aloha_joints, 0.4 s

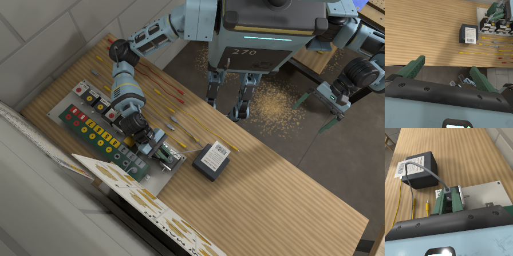R joints 30 60 -20 99 -84 55 -47, 495 -335 102, 45 63 -63, 82 -58 0, 14. L joints 111 60 -75 135 -90 72 -147, 384 153 331, 42 -42 -81, -72 -70 -1, 110. Torso joints 500. Base. Camera 725 -305 1140, -33 6 -94, -3 100 7
[1.941, 1.044, -1.306, 2.355, -1.562, 1.262, -2.566, 1.00, 0.516, 1.044, -0.346, 1.724, -1.458, 0.964, -0.825, 0.13, 0.500, 0.000, 0.000, 0.000]

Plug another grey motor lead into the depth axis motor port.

[1.941, 1.044, -1.306, 2.354, -1.562, 1.261, -2.566, 1.00, 0.510, 1.031, -0.353, 1.706, -1.462, 0.958, -0.842, 0.00, 0.500, 0.000, 0.000, 0.000]
